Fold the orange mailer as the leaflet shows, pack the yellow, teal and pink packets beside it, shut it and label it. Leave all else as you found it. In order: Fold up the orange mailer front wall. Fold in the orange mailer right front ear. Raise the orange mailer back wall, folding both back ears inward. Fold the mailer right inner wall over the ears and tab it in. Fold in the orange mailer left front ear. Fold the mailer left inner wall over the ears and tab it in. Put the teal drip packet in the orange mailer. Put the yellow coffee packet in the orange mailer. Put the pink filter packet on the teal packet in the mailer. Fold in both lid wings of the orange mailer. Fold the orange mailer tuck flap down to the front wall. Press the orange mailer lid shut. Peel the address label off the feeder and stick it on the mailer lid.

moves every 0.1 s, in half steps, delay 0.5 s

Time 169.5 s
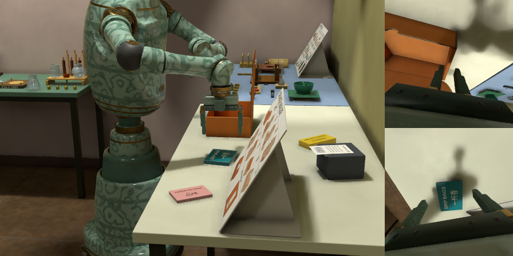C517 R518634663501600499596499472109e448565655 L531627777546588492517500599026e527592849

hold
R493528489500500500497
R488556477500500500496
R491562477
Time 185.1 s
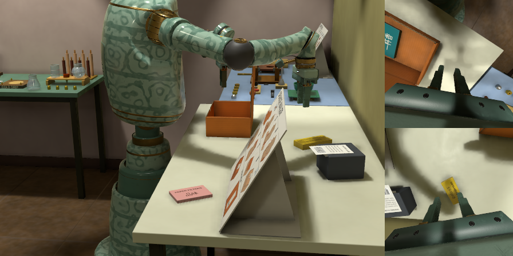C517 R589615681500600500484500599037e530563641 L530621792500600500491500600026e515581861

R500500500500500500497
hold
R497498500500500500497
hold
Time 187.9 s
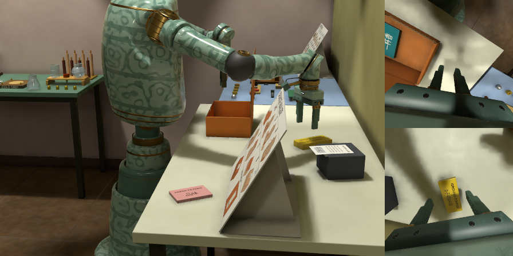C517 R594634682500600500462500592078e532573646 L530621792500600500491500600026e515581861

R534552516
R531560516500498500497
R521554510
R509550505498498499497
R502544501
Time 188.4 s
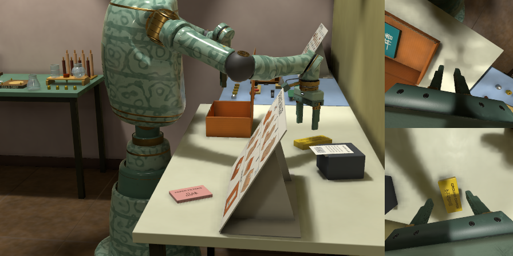C517 R595636682500600500461500592075e532574648 L530621792500600500491500600026e515581861

R500526500
R500510500
hold
hold
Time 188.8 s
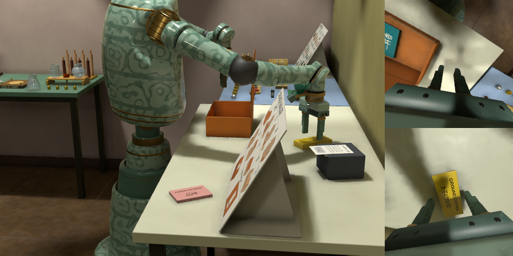C517 R600647684499600500460500592069e536580657 L530621792500600500491500600026e515581861

R499498502500500500497
R500498500500500500496
R500498500
R500498500501500498497
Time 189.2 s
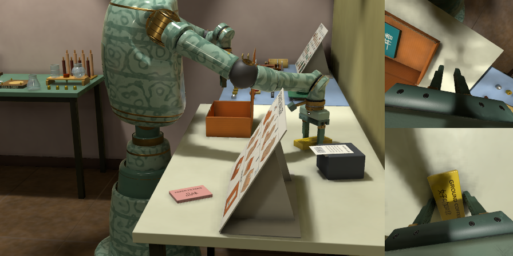C517 R600652684500600500460500591069e535582658 L530621792500600500491500600026e515581861

hold
R498498499500500500497
hold
R499500502500500500497
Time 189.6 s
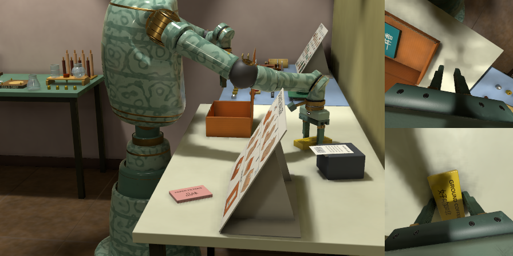C517 R600652684500600500460500591065e535582658 L530621792500600500491500600026e515581861

R499500502
R499500502500500500497
R500498500
hold
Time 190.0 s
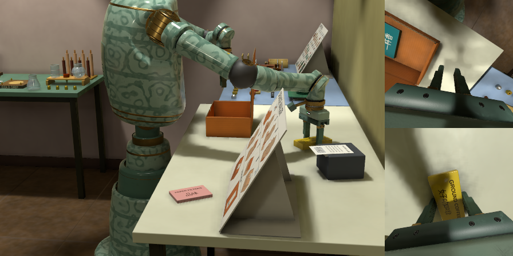C517 R600652684500600500460500591059e535582657 L530621792500600500491500600026e515581861

R500492500
R500458500
R497420497500502500500
R485402495500510500500
R475402492500516500500
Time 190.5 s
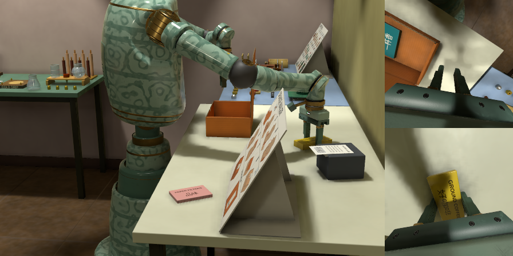C517 R600652684500600500460500591055e535582658 L530621792500600500491500600026e515581861

R464408487500524500500
R455414485502530501500
R450416481500534503500
R447416481500534503500
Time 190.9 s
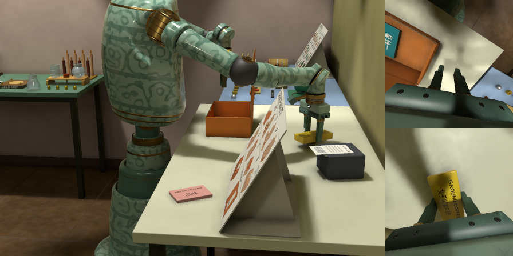C517 R600641684500600500461500592055e535576652 L530621792500600500491500600026e515581861

R447416481499534502500
R449416483499534502500
R449416483500534503500
R452420482502532501500
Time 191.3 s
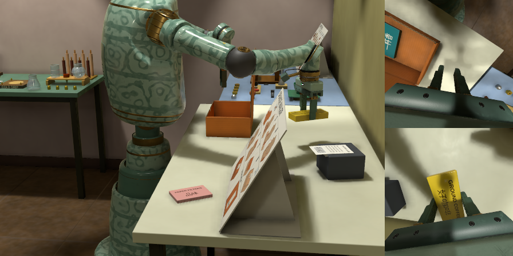C517 R590619681501600500483500598055e530566641 L530621792500600500491500600026e514581861

R468450488502520501500
R487482497
hold
hold
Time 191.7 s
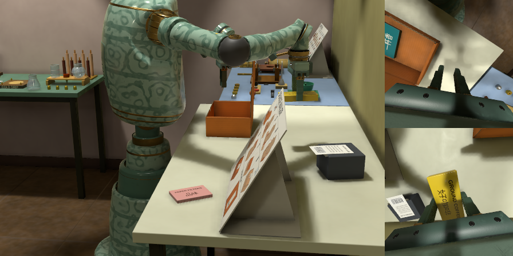C517 R581604678501600499505501600055e524556633 L530621792500600500491500600026e514581861

B499500500
B492502500
B480506500
B466511500
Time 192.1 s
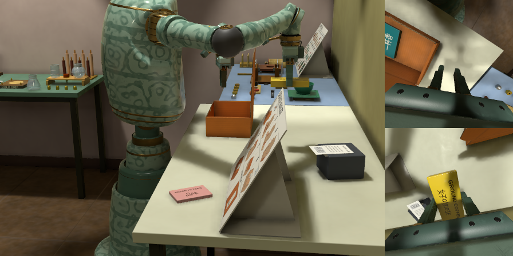C517 R575595676500600500517500599055e521552630 L530621792500600500491500600026e514581861

B454514500
B447516500
B445517500
B447517500
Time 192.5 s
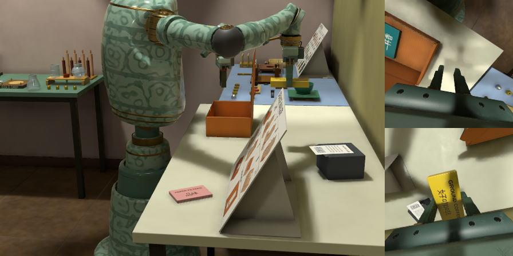C517 R574596676500600500517500599055e517552631 L528621792500600500491500600026e511581862

B453515500
B462512500
B475508500
hold
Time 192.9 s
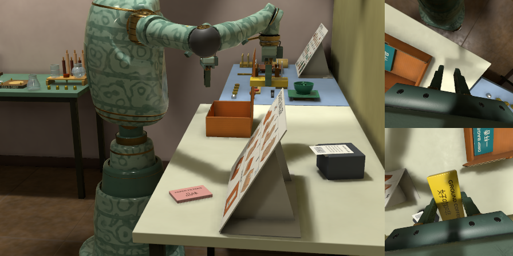C517 R552595681500600500516500599055e495552636 L507621797500600500491500600026e488581867

hold
hold
hold
hold
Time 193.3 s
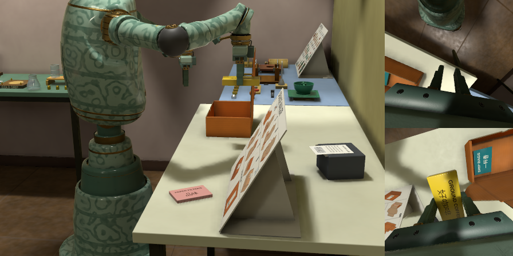C517 R532595685500600500516500599055e478552640 L487621801501600500491500600026e471581870

hold
hold
R494468532
R484438565
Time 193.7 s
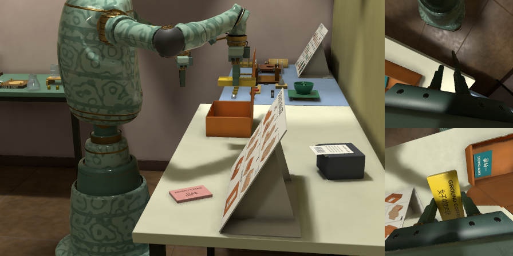C517 R532596685500600500517500599055e478552640 L487621801500600500491500600026e471581870

R480446591
R479472601
R478488605
R477494607
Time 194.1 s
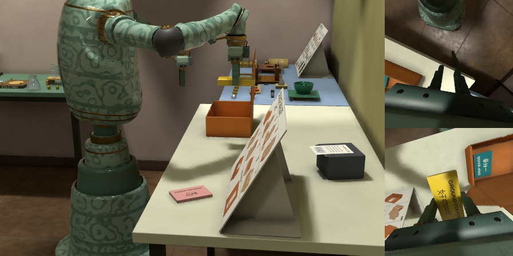C517 R532595686500600500517500599055e479551641 L487621801500600500491500600026e471581870

R477498607e547492562
R477500607e546494569
R477508604e544496575
R478520600500500500500e540504576
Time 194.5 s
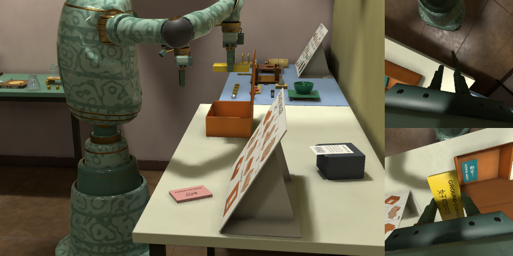C517 R527586709500600500517500599055e489545650 L487621801500600500491500600026e471581870

R481544587e532526567
R485570569
R489592546
R492602530
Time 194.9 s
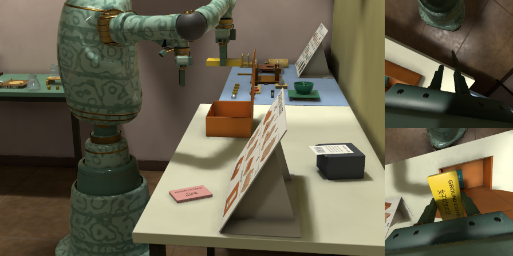C517 R523586729500600500517500599055e499543665 L487621801500600500491500600026e471581870

R493606523e497582519
R494600519e493578518
R497562510e495548509
R499522502
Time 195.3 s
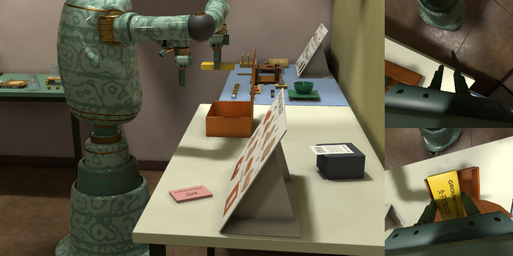C517 R520598746500600499517501599055e504551678 L487621801500600500491500600026e471581870

hold
hold
hold
R535510517
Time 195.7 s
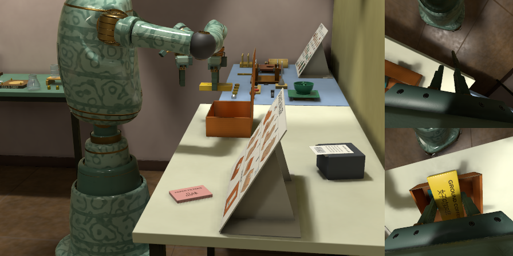C517 R518619751499600500517500599055e504565681 L487621801500600500491500600026e471581870

R569522533
R577538537
R566550530
R545570518
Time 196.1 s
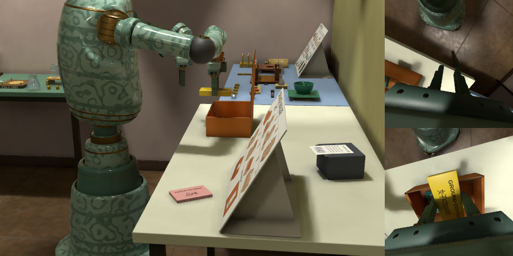C517 R519620751500600500517500599055e504566681 L487621801500600500491500600026e471581871

R525586505
R513594500
R508590499
R504562498
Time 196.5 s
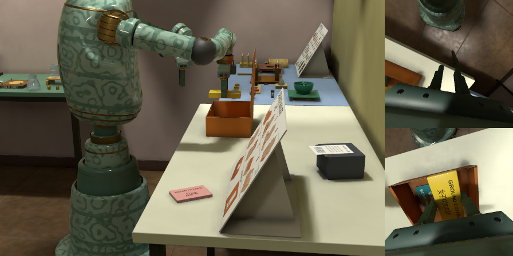C517 R532626757499600500516500599055e505570693 L487621801500600500491500600026e471581870

R500530497
R498510499
R498502499500500500510
hold
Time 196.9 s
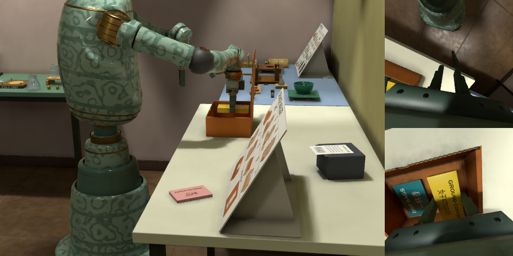C517 R538647759499600500516500599055e501581698 L487621801500600500491500600026e471581870

hold
hold
R500492500
R497456500
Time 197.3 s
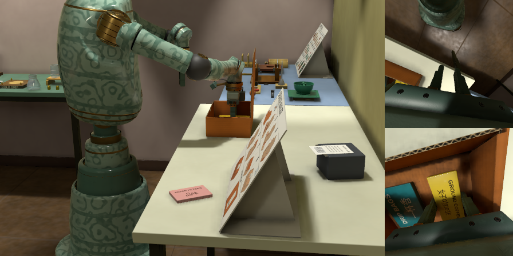C517 R538651759500600500516500599060e500583699 L487621801500600500491500600026e471581870

R496414502
R492394501
R486394501
R462408504
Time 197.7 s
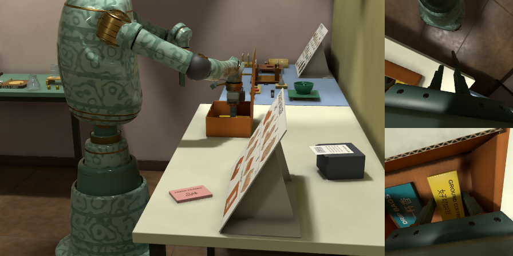C517 R538651759500600500516500599065e500583699 L487621801500600500491500600026e471581870

R438430499
R436460467500496500500
R449484427499494502505e484496420
R463500405500492503500
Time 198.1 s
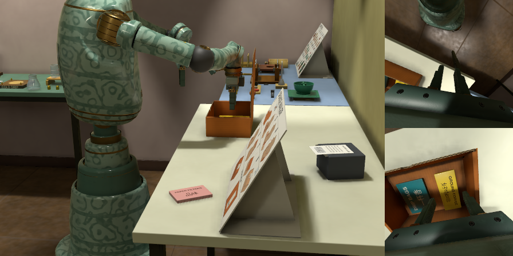C517 R536631759500600500516500599065e504572695 L487621801500600500491500600026e471581871

R469508397500492503500
R474510396499492502500
R475510394499490502504
R475510394499490502500
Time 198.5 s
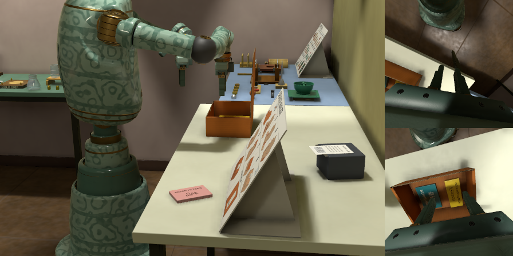C517 R523621750501600500513500599070e504567683 L487621801500600500491500600026e471581871

R475510394499492502500
R475510394499492502500
R475508394500492500500
R475508394500492500500
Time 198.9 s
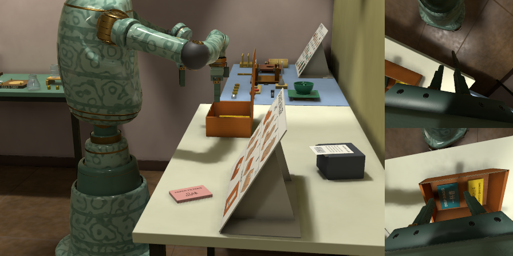C517 R518623730500600501507499600074e495568662 L487621801500600500491500600026e471581870

R474510396499492502504
R476510395499492502500
R476508395500492500500
R476508395498490499500
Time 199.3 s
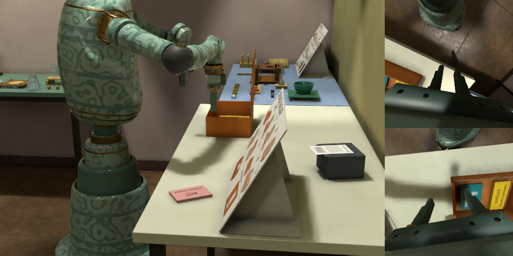C517 R512625705500600501500499600074e480566644 L487621801500600500491500600026e471581870

R475508397498490499504
R475508397500492500500
R475508397500492500500
R475510397499492502500
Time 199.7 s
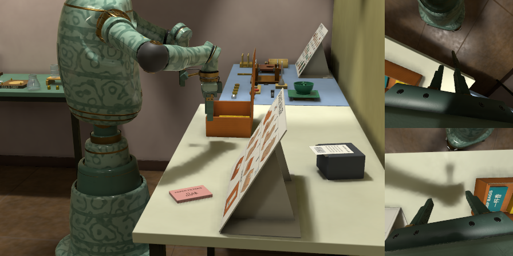C517 R508626685500600501495499600078e461561631 L487621801500600500491500600026e471581870

R475510397497492500504
R476508395498492499500
R474508396500490500500
R475508397500490500500
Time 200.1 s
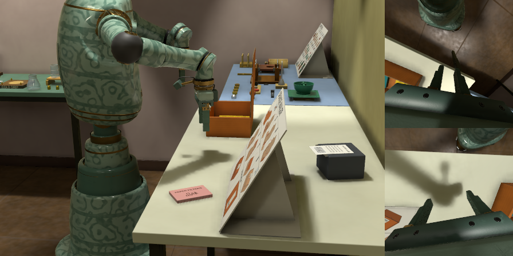C517 R501629660500600501487499599082e445552625 L487621801500600500491500600026e471581870

R475508397498490499504
R475508397498492499500
R475506397500492500500
R475508397500490500500e490506499
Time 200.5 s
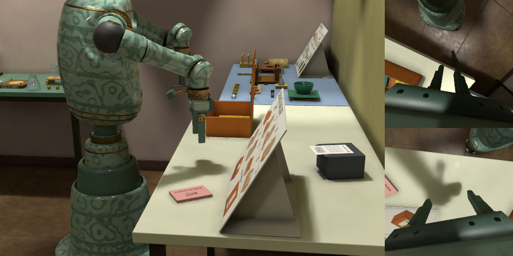C517 R496631637500600501481499598086e434545623 L487621801500600500491500600026e471581870

R477508398498490499504
R477508398497492500500
R474508398497492500500
R474508398500490500500
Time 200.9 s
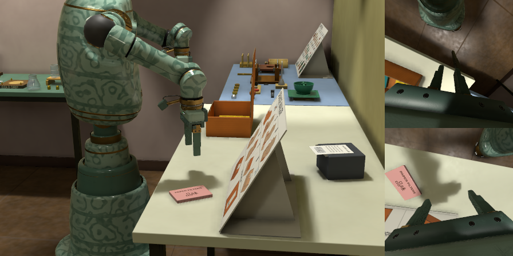C517 R491632615500600501475499597090e430541624 L487621801500600500491500600026e471581870

R477508404500490500500
R487504441
R496500480497498500500
hold
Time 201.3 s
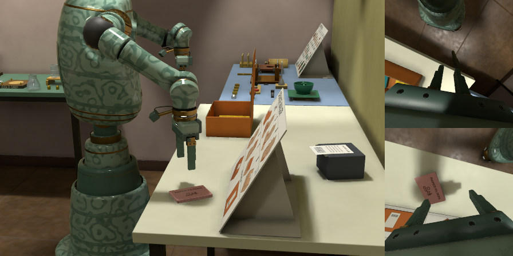C517 R485634592500600501469499595094e431544623 L487621801500600500491500600026e471581870

hold
hold
hold
hold
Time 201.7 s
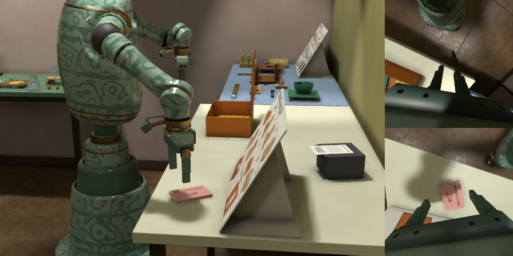C517 R483635582500600500465500594094e435547623 L487621801500600500491500600026e471581870

R519526511500500500497
R537552518
R535560517500500500497
R524554512
R510550506498498499497
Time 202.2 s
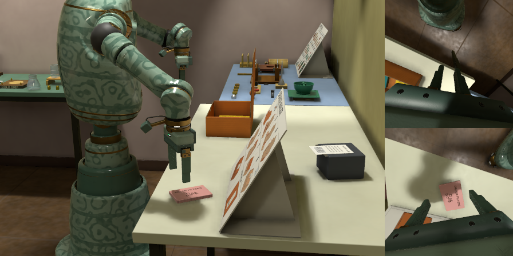C517 R483635582500600500465500594094e435547623 L487621801500600500491500600026e471581870

R503546503
R502528501
hold
R499506502
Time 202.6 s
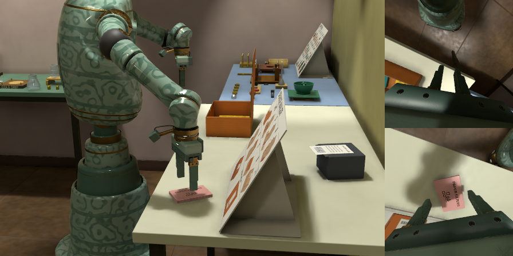C517 R489646585500600501465499594088e443554625 L487621801500600500491500600026e471581870

hold
hold
R499500502
R499498502500500500497
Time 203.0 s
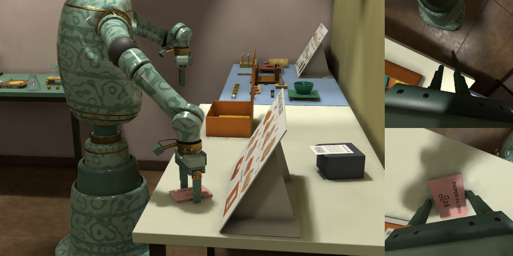C517 R490653585500600500464500593085e446558626 L487621801500600500491500600026e471581870

R500496500
R500496500500500500497
hold
R500498500500500500497
hold
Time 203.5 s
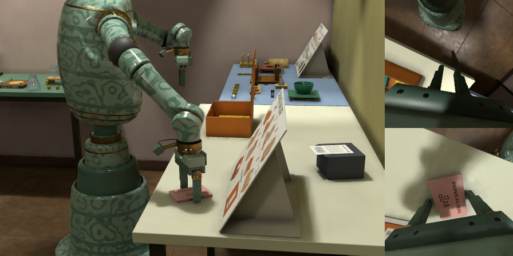C517 R490653585500600500464500593082e446557625 L487621801500600500491500600026e471581870

R499498502500500500497
hold
R500500500500500500497
hold
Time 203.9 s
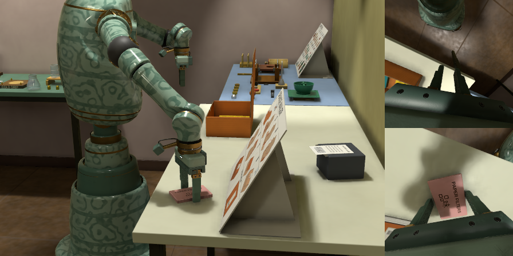C517 R490652585500600500464500593076e446557625 L487621801500600500491500600026e471581870

R500500500500500500497
hold
R499492502
R500454503
